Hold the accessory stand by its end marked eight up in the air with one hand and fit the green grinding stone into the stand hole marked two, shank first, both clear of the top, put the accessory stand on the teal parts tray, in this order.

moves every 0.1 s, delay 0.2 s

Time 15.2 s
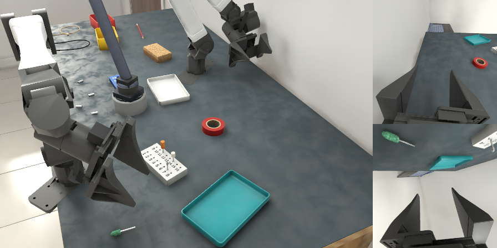C538 R479618356588542477524502597075 L556616488541533415409516463075

hold
R503499501500501501500
R508497503500503501500
R516498507502506504500
R526498511505509507500
R532499519507512509500
R534501527508515512500
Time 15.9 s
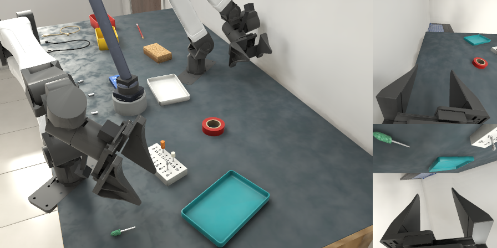C538 R484618358584547473530501596075 L556616488541533415409516463075

R529506536508517514500
R520511542509518514500
R505519545509518515500
R491520546508517514500
R484519542506514512500
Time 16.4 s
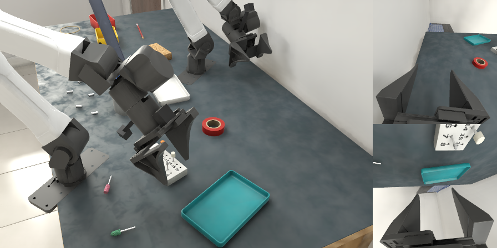C538 R497622376559570460559496580075 L556616488541533415409516463075

R483516534505512510500
R486512525503509507500
R490508516502507504500
R493504509501504502500
R497501503
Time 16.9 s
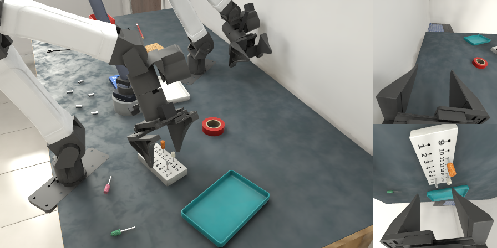C538 R490630392540581457574500568075 L556616488541533415409516463075

hold
hold
hold
R502502503498500499500
R504506506498500497500
R506512507498500496500
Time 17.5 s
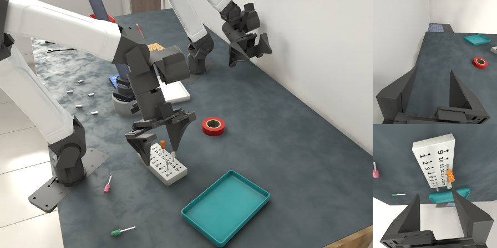C538 R489630393538582457575500566075 L556616488541533415409516463075

R506517505498500496500
R505521501
R503521497500500500500
R502518496
R502514496
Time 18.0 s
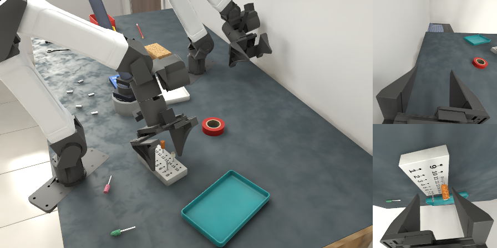C538 R491638395542579455575498566075 L556616488541533415409516463075

R502510497
R501507497
hold
hold
hold
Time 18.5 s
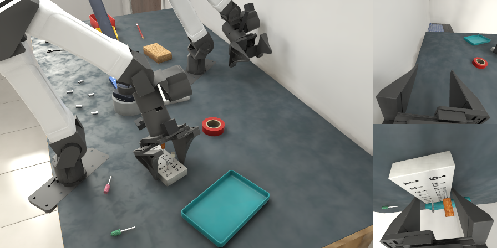C538 R492642394542579455575497566075 L556616488541533415409516463075

R499502499500500501460
R499502499500500501460
R499502499500500501460
R499502499500500501490
R499502500500500501490
R499502500499500501490
R499499499500500500500
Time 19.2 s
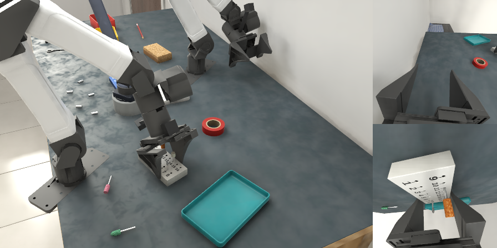C538 R493642394542579455575497566060 L556616488541533415409516463075

R499493498
R500488500500497499500
R503485499500492498500
R505486499500484498500
R506490499500475499500
R505495498500469499500
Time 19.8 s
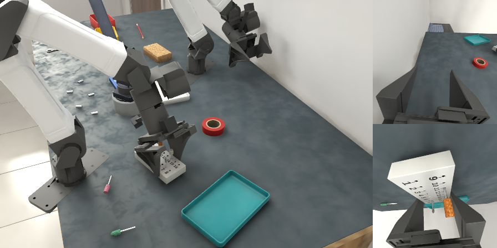C538 R492638393546579460568498574060 L556616488541533415409516463075

R504497498500465499500
R504498499500464499500
R505497500500464499500
R505497499500464499500
R505497499500464499500
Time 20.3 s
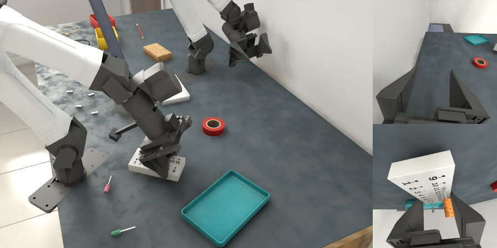C538 R493638392559580487522499598060 L556616488541533415409516463075

R504497499500464499500
R504496499500466499500
R505494499500472498500
R506494499500480498500
R505495499500487498500
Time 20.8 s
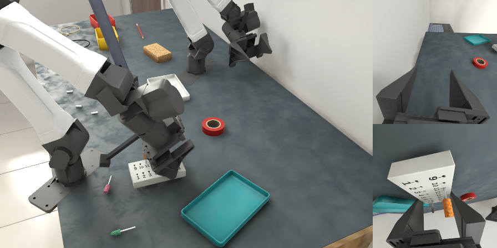C538 R492639392554581523462499593060 L556616488541533415409516463075

hold
hold
hold
R504497500499500497500
R504500501498500496500
R504505500496500496500
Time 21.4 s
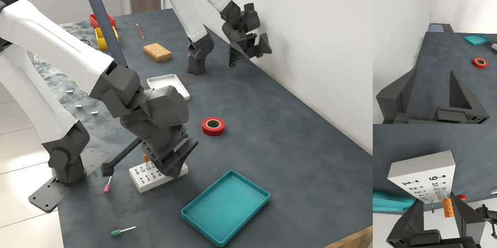C538 R493638392550581531448500586060 L556616488541533415409516463075

R503508501496500496500
R503507500496500496500
R504505500
R504502500
R504500501499500498515
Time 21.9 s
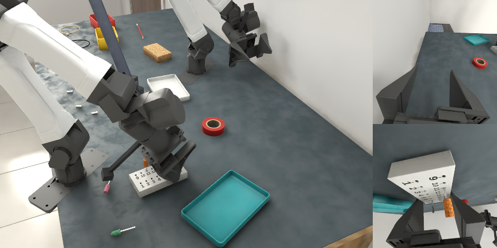C538 R492643392553581526449506586060 L556616488541533415409516463075

R503500501
hold
hold
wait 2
R501494500 L498500496502503497500
R502487499501499498500 L495499492505506494500
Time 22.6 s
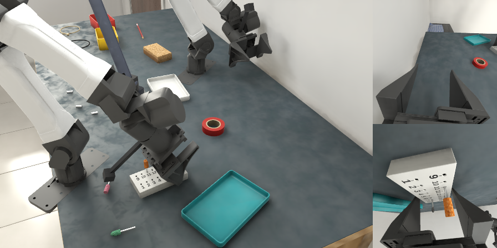C538 R493643392554580525449508586075 L556616488541533415409516463075

R500477498 L491499486507511489500
R498472496501500499500 L488500480509515486500
R495469495501504501500 L484500474510520483500
R493470493503508503500 L481499471512523480500
R494477488505514505500 L480500470511525478500
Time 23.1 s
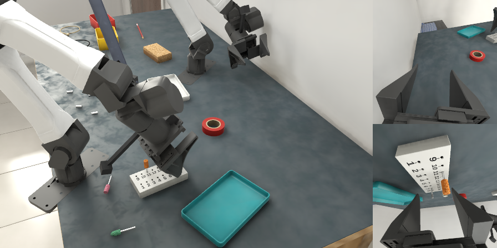C538 R492633390555580526450507586075 L551616480529537412408535485075

R497487484507520507500 L480502470510525478500
R499494483509525509500 L480502469509526478500
R501497483510528509460 L481500470508526478500
R501499482511529509460 L481500469506526477500
R500501482511530508460 L481501469505526477500
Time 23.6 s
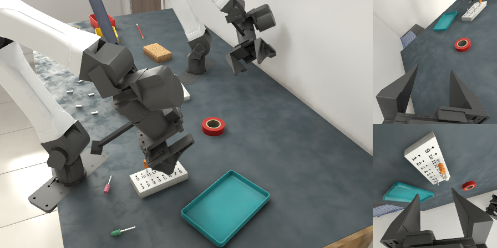C538 R491627383552584518482491598073 L541616465505546411429565529075

R498501483510530508478 L481503470504526478500
R497501483510530508500 L480503471503527477500
R497500482511531507500 L479504471502527477500
R497500482511530507500 L480504473502527478500
R496500483511530507500 L481504474501527479500
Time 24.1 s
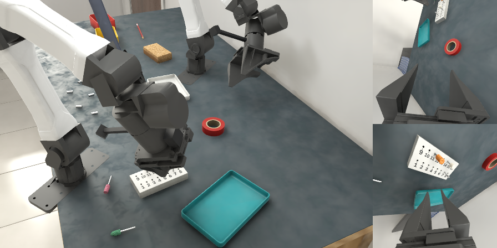C538 R490627375546588508534474590028 L532617450485553417478580555075

R495501484510530506500 L482504474499528479500
R494501485510531506500 L481505474498528479500
R494501485510531506500 L480506473498528479500
R493501485510531505500 L479505473497528480500
R492501486509531505500 L480505473496528481500
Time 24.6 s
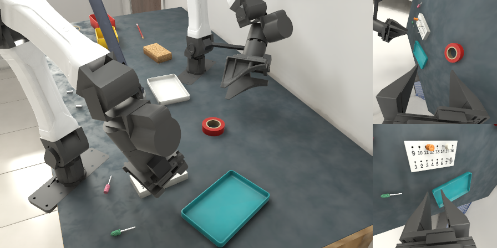C538 R488628367539592502576467556028 L523619437469561427534579551075

R491502486510531505500 L481505474495528481500
R490504486510531506500 L482506473494529481500
R488504487509531505500 L481507473494529482500
R488503488509531504500 L480508472494529483500
R487505488509532504500 L480508473493529483500
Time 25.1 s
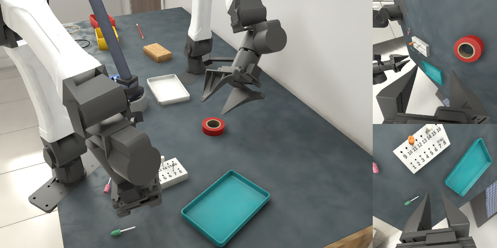C538 R483629361531595499595469505028 L514621423457567439575563517075

R487506490509532505500 L482507474492529483500
R487506491509531505500 L483507475491529484500
R487505490509531504500 L483508474491530484500
R486505490508531504500 L483509474491530485500
R485506490508532504500 L481510473490530485500
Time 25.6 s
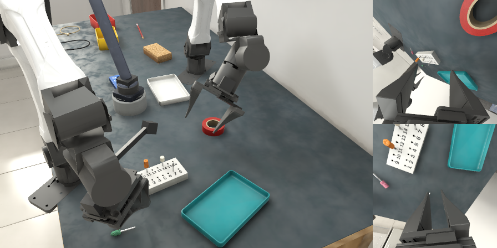C538 R477631355523597498585479451028 L505625410450573452587538468075

R484506490508532504500 L481510472489530486500
R485506489508531504500 L482510473489530487500
R486505490507528504500 L485509475491527488500
R488504492506525503500 L487509479492523490500
R491503495505519503500 L490508485494517493500
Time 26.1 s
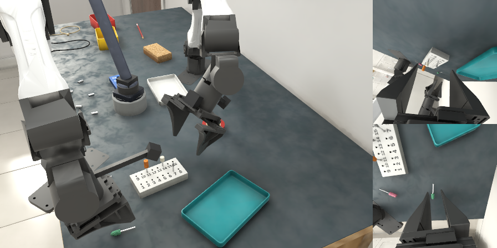C538 R471633349516599500550492414028 L497628396448577465565510425075

R494503497503512502500 L493507492496512495500
R496502499502507501500 L496505496
hold
hold
hold
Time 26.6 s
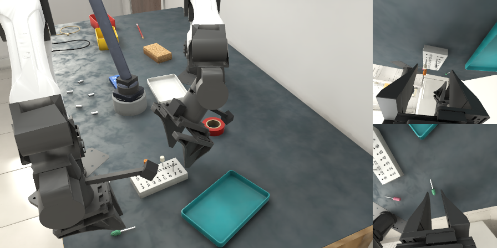C538 R468634348514599502532497405028 L494631392447579469551500414075

hold
R499503501500499500500 L497502499500500501500
R499507502500498499500 L494504499499500502500
R497512503500497499500 L493511500499500502500
R495517504500497499500 L492518501499499502500
R495518503500497500500 L493521501
R498516502 L494519500500499501500
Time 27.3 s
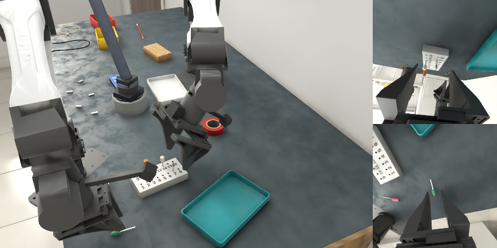C538 R467637348515599502535497406028 L492634391446578468551500414075

R501514501 L497513498
R502513501 L498511497
R502510502 L498511499500500499500
R502507502 L499511501
hold
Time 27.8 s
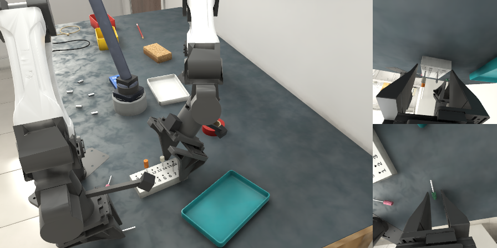C538 R467644349515599502537496407028 L491640390446577466552499415075

R500503501 L499506502
hold
hold
hold
R497500502500499500500 L497504501
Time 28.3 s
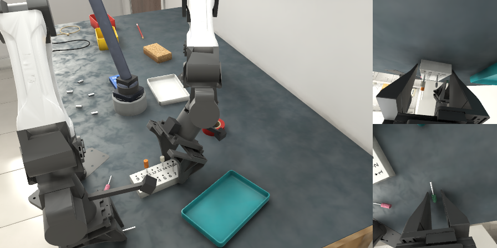C538 R467646349515599502537496407028 L491642391446577466552500415075

R495499502500499500472 L495504501502500500460
R496499502 L496504502502500500460
L499503501501499500460
L499503501501499500490
L499503502501500500490
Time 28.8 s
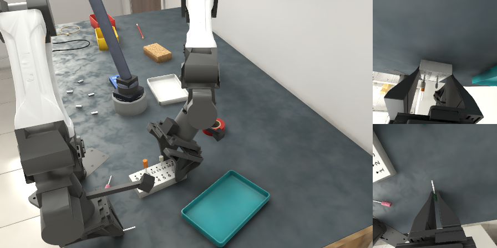C538 R466645349515599502538496408009 L490642391446577467552500415060

L499503502501500500490
R499500501 L499502501
R500496500499500499500 L499498501500500500500
R502491500498498499500 L499492500
R505485498496495499500 L500488500
R508481496492493499500 L499484499499500500500
R515478494487488498500 L502481495
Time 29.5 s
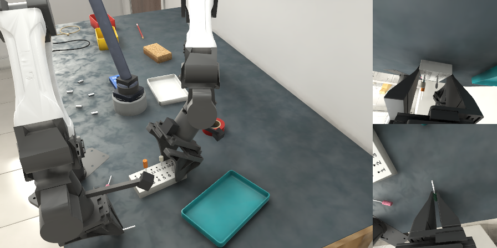C538 R466644350516599501539495408009 L490642391446578467553501415060

R521475494482482496500 L504477494496499500500
R525475493478478495500 L505475492495498500500
R527476493476476494500 L507475491496497501500
R528477495475475494500 L510476490496496501500
R527479497476475495500 L514477490496495501500
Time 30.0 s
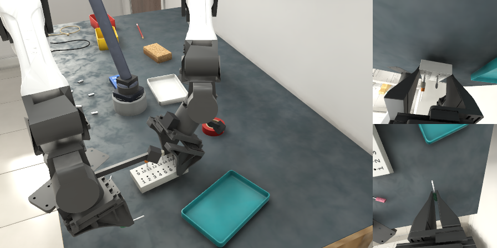C538 R476632347525595480560469427009 L492637392448579468555502416060

R526479499476475495500 L516479491496494501500
R527478500475474494500 L517479492496493502500
R527478501475474494500 L517481491497493501500
R527477503475474494500 L518482490497493501500
R527477504476474493500 L518480489496494501500
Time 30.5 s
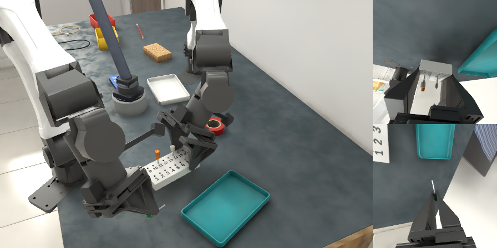C538 R488622346545580461576442470009 L499633390451579463562502421060

R526479506476474493500 L518480490496494501500
R526480508475474494500 L518480491497493501500
R524482511475475494500 L518481491497493501500
R524484513476475494500 L517482490497493501500
R525487515477475495500 L517482490497493501500
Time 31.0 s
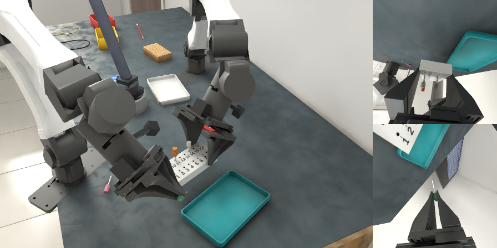C538 R502611349574553459567435536009 L509626388456579457572501430060

R525487515476475494500 L518482489497493501500
R523485516476474494500 L519481489497493501500
R522483517475474494500 L520480489496493501500
R522482519475474493500 L519479491496493501500
R522482520475474493500 L520480491496493500500
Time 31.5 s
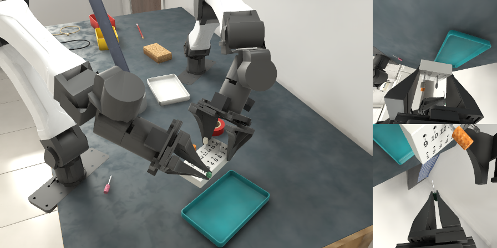C538 R512604355591533475539451578009 L517622385461579452579502439060

R520483520476475493500 L520481490497493500500
R518485519478477494500 L518483490497494500500
R515488517481480494500 L515484491497495501500
R512491513486485496500 L510486493497496501500
R509494509490490497500 L507488495
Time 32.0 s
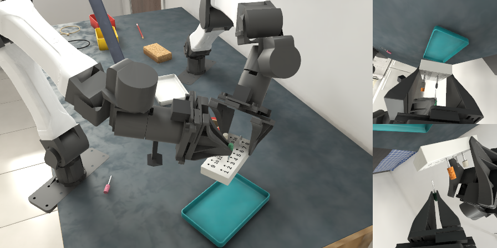C538 R522597365598518506497486599009 L527616383467578447586501448060

R505496505
R502498503498498499500 L501491496
hold
L500492495496500500500
L500492496
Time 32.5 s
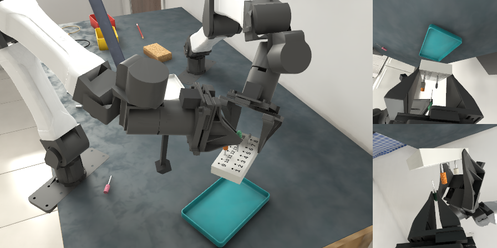C538 R525595369597515518482501598009 L530615382469578446588502452060

hold
hold
hold
R500504498500500500500
R499509495
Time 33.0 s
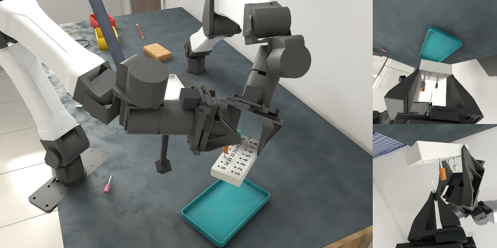C538 R525595369597515518482501598009 L530616382469579447588502452060

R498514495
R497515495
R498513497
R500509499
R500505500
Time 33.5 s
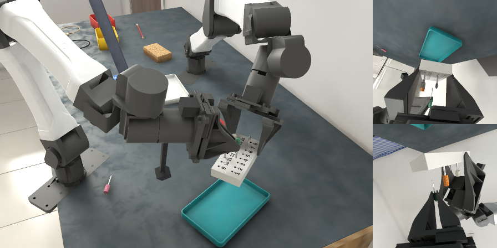C538 R524600367597515518482500598009 L530616382469579447588502452060

hold
hold
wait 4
R502502501500500501500
R503503502500500502500
R503505501500501503500
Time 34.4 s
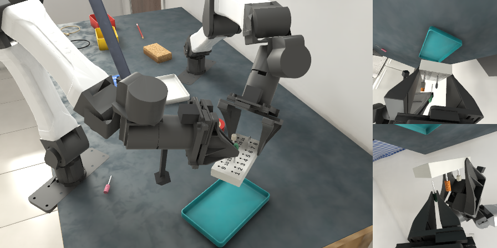C538 R525602367597516518482500598009 L530616382469579447588502452060

R503504501500500503500
R503502500
hold
R501500500
hold
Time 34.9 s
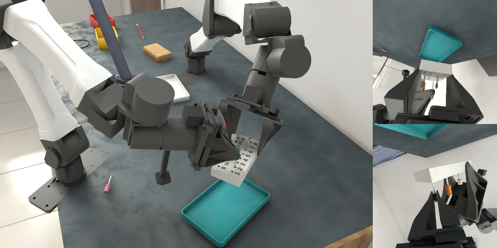C538 R526604367597519517482499598009 L530616382469579447588502452060

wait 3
R500502501
R500504501500500500500
R500506501
R500506501
R500506501
R500508501
R500508502
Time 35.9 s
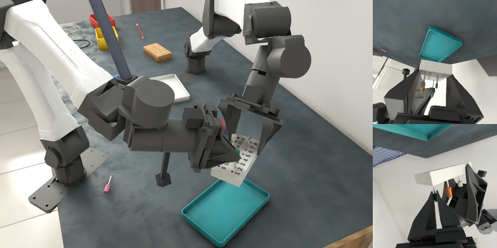C538 R526605367597519517482499598009 L530616382469579447588502452060

hold
hold
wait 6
R499504500501500501500
R498503499500500500500
R499505500500499501500
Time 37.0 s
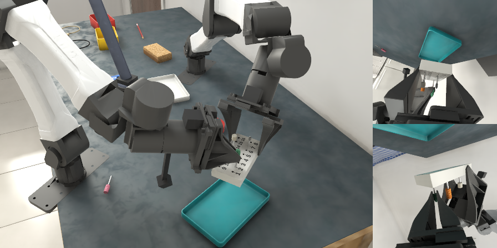C538 R526605367597518517483500598009 L530616382469579447588502452060

R500507500501499502500
R501505500
R502501501
R501499501501501500500
R499499501
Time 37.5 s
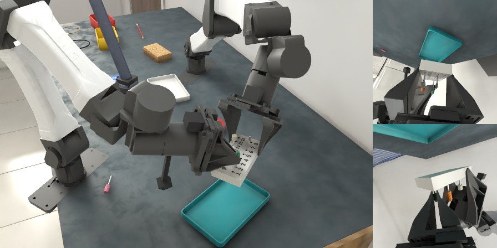C538 R526607368597519518482500598009 L530616382469579447588502452060

hold
hold
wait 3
R499500501500500500509
hold
R500502501501500500509
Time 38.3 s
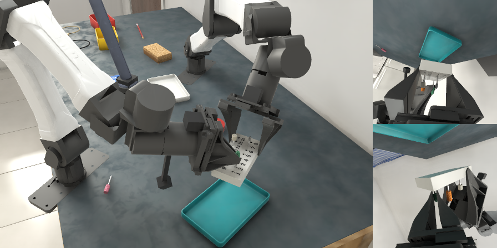C538 R526606368597519517482500598009 L530616382469579447588502452060

R500505501501500501500
R499505501501499501509
R497506498500500501500
R498507499
hold
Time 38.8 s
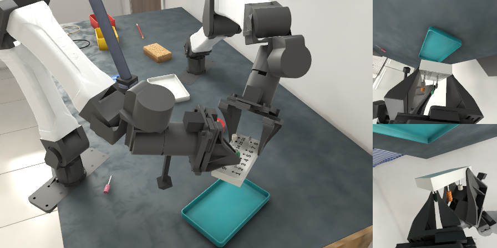C538 R526607367597518517483500598009 L530616382469579447588502452060

R500506500
R500506502501500501500
R499504501
R498502501501501501500
R497508500502501503500
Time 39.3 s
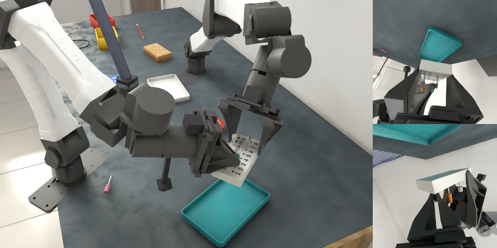C538 R526608368597518518482500598010 L530616382469579447588502452060

R496513499502500504500
R496514500
R496511500502500504500
hold
hold
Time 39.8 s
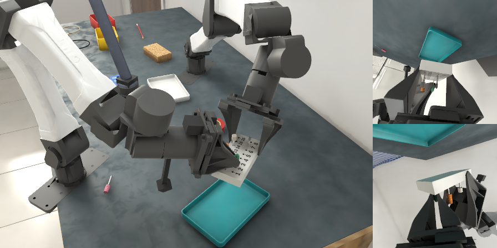C538 R525608367597519518482500598010 L530616383469579447588502452060

hold
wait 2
R497502500502501503516
R497495500501501502500
R498494499
R498495498
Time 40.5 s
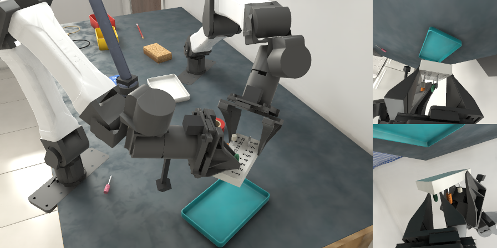C538 R525608368596520518482499598026 L530616383469579447588502452060

R495497497
R490498499500500500500
R485498498
R481499497
R482499497
